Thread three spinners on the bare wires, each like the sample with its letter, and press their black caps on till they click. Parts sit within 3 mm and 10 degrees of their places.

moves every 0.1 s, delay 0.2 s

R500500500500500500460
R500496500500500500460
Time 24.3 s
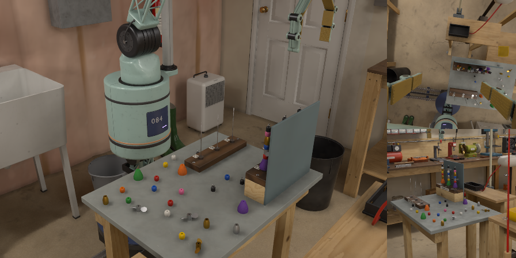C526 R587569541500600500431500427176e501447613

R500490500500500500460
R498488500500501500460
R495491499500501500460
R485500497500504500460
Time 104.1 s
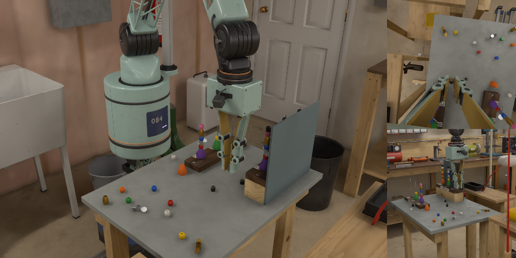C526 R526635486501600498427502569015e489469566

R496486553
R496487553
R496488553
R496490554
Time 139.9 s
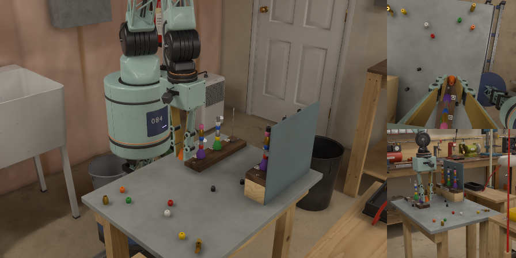C526 R493646525500600499427501568028e474457577

R517456518
R522460523
R527468528
R532475532
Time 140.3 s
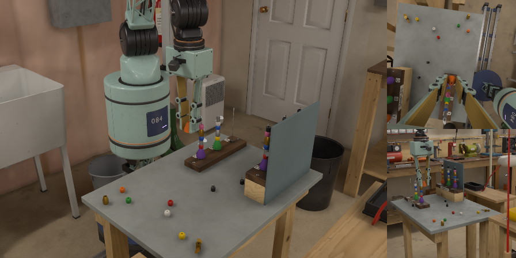C526 R498625531500600499427501568028e471445596

R535485535
R536494538
R537503538
R536509538
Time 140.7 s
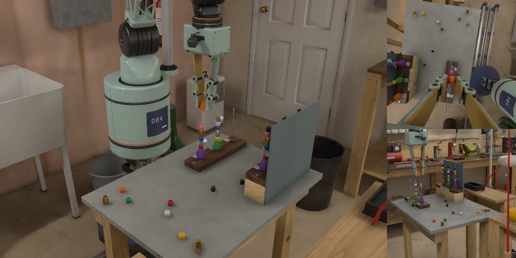C526 R511613544499600498427500568028e473439612

R533513534
R529515531
R524514525
R518512519
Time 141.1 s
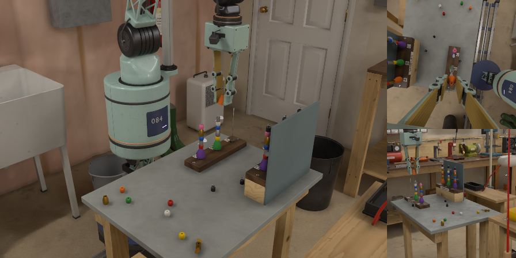C526 R527616560498600498427500568028e481439618

R512509512
R507506507
R503503504
hold
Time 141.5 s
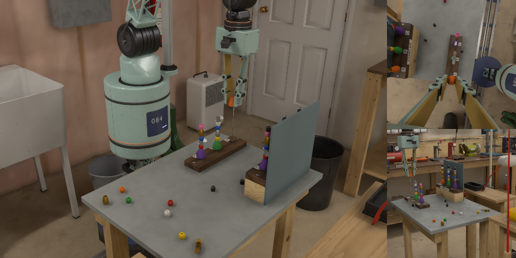C526 R535621568499600499427500568028e487441618

hold
hold
R500503500
R500506500
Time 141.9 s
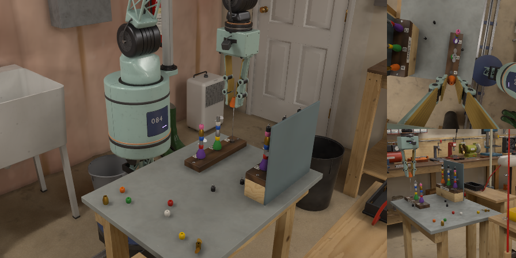C526 R536622569500600500427500568028e488441618

R501507500
R501508500
R500514500
R500522500
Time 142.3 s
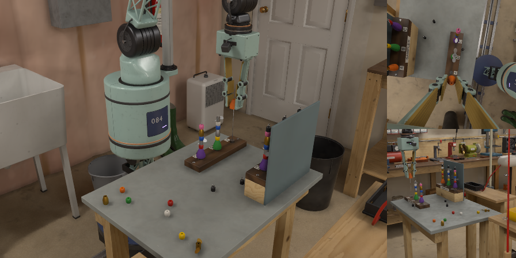C526 R536624569500600500427500568028e489442617

R500531500
R500538500
R500540500
R500538500
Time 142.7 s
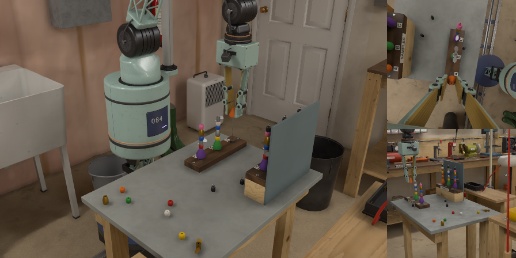C526 R536633569500600500427500568028e495446610

R499532501
R500525500
R500516500
R500509500
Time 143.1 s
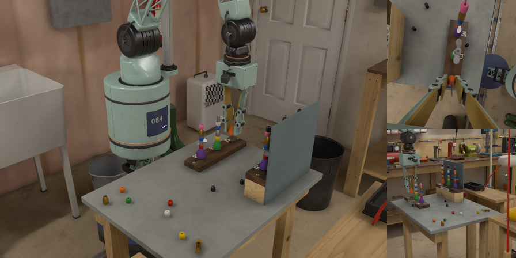C526 R536650569499600501427499568028e506455599

R499504500
R500501500
hold
hold
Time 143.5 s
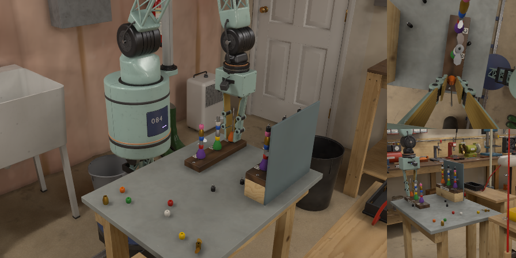C526 R536655569500600500427500568028e510459596

R500500500500500500510
hold
hold
hold
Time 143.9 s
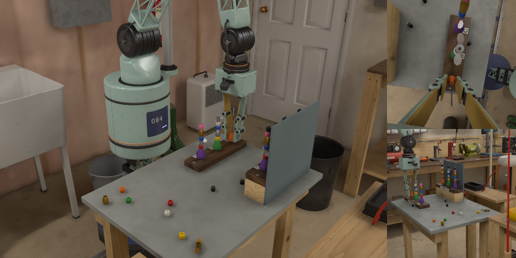C526 R536655569500600500427500568028e510459596

hold
hold
R500494500
R500485500
R500471500
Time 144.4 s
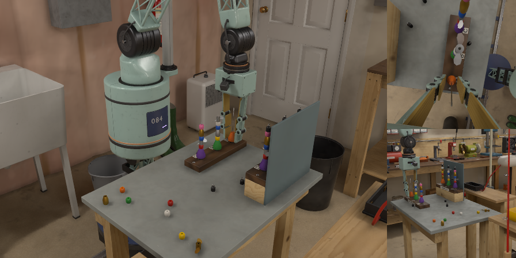C526 R536655569500600500427500568038e510459596

R500461500
R499455500
R499456499
R497463496
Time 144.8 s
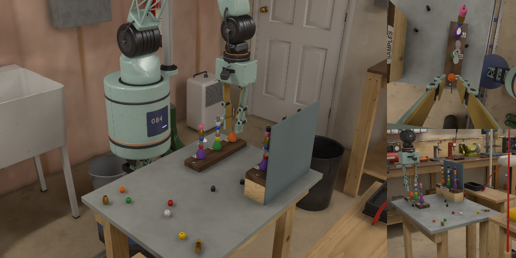C526 R536644569500600500427500568038e502451604

R491470492
R480476481
R469481472
R462488466
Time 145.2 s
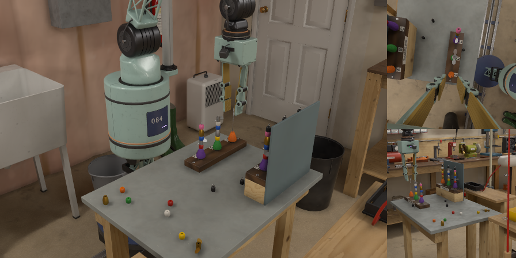C526 R534627568500600500427501568038e490443614

R461493464
R460497463
R459499463
R459502463
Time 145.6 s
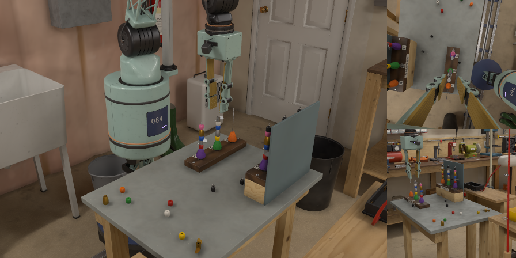C526 R519620554502600501427500568038e478441611

R459504463
R459506463
R459508464
R460510463
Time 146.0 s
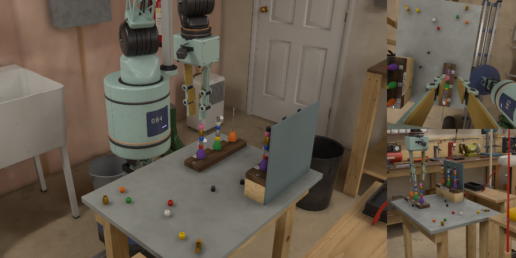C526 R501621538502600502427500568038e470442602

R460511464
R460513464
R460515464
R461516464
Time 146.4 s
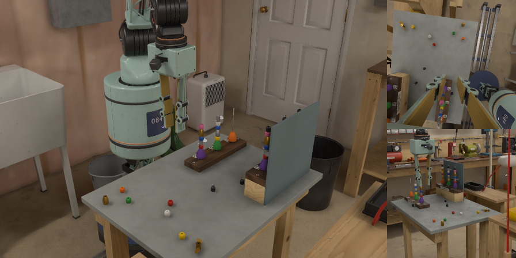C526 R484624523502600502427500568038e463446591

R461518465
R462520466
R462522465
R463524466
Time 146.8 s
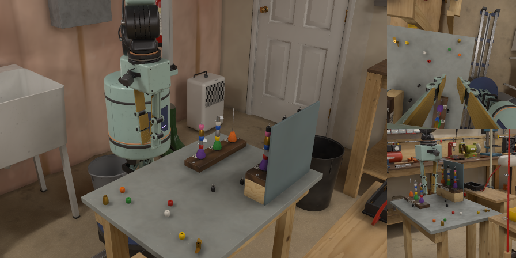C526 R466631507502600502427500568038e455453577

R464526468
R467527471
R471526474
R477524478
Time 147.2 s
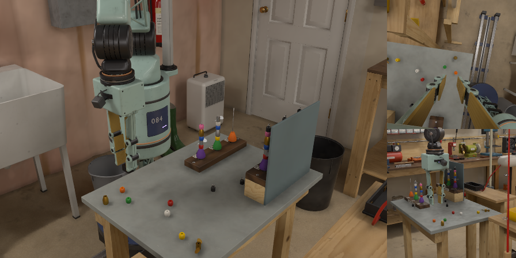C526 R450641493501600502427500568038e446463563

R482520484
R488513490
R493509494
R497504497
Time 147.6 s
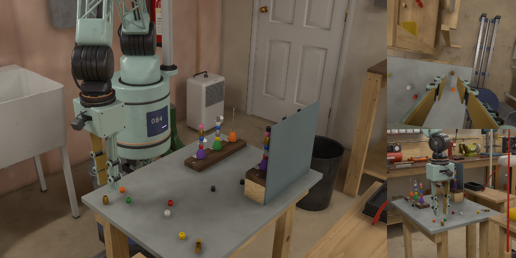C526 R440651484501600502427500568038e440471553

hold
hold
hold
R500506500500500500493
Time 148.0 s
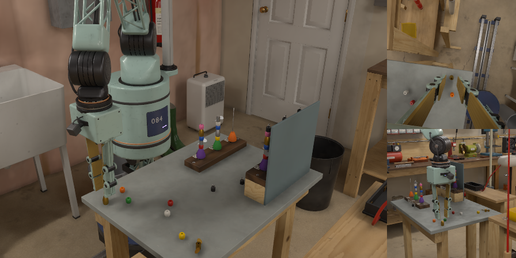C526 R438653482500600500427500568038e440473551

R500512500
R500519500
R500521500
R500517500
